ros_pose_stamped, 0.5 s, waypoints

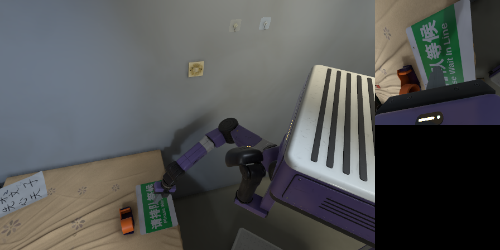R 842 140 38, 30 30 -90, -64 -64 -43, 0. Camera 424 571 1143, 35 -65 -68, -87 -50 2
pose: {position: {x: 0.8417, y: 0.1400, z: 0.0382}, orientation: {x: -0.902, y: 0.373, z: -0.083, w: 0.203}}
gripper: {position: 0.0000}

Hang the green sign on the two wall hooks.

pose: {position: {x: 0.8415, y: 0.1248, z: 0.0118}, orientation: {x: -0.902, y: 0.373, z: -0.086, w: 0.200}}
